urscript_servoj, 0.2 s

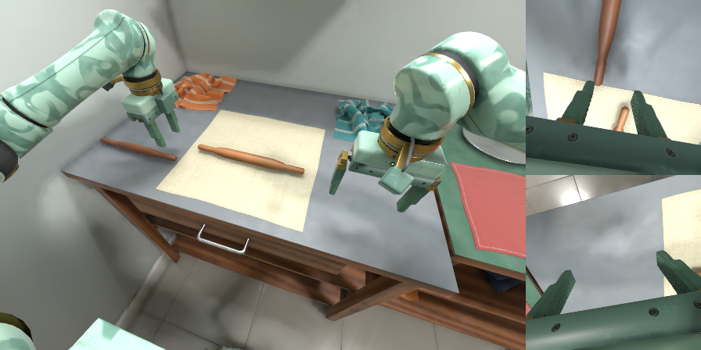R joints 104 29 -78 110 -133 125 -143, 489 -91 874, 0 0 -100, 0 100 0, 110. L joints 80 59 -48 97 131 -139 -7, 546 383 852, 0 0 -100, 100 -2 0, 50. Torso joints 163. Base. Head 18 50. Camera 224 24 1189, 61 20 -77, 31 -95 0
servoj([1.8230, 0.5018, -1.3668, 1.9177, -2.3197, 2.1831, -2.4938]) # right
rq_move(0) # right
servoj([1.3916, 1.0365, -0.8358, 1.6960, 2.2913, -2.4301, -0.1211]) # left
rq_move(139) # left
set_torso([0.163])
set_base([0.000, 0.000, 0.0000])
set_head([0.3158, 0.8719])

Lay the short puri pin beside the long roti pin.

servoj([1.8226, 0.5013, -1.3677, 1.9168, -2.3202, 2.1827, -2.4941]) # right
servoj([1.3205, 1.0879, -0.7535, 1.6692, 2.2764, -2.4357, -0.2112]) # left
set_base([0.000, 0.000, 0.0001])
